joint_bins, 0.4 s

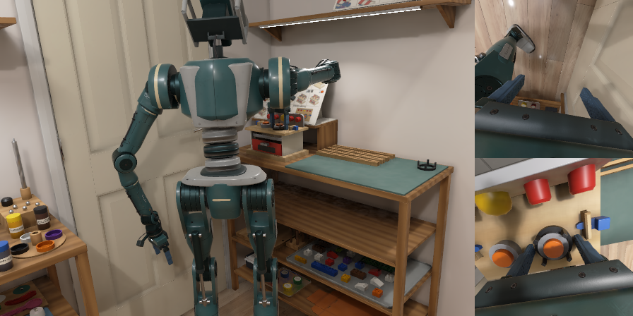R joints 94 41 -103 91 -88 79 92, 504 -204 1014, 1 -1 -100, -66 -75 0, 78. L joints -10 35 -54 53 -130 10 147, 130 327 514, 14 -14 -98, 72 70 0, 110. Torso joints 490. Base. Camera -1325 -215 1387, 95 12 -28, 11 -99 -6

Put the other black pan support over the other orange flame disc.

144 142 136 139 139 147 134 180 128 128 129 129 127 128 128 255 128 128 128 128
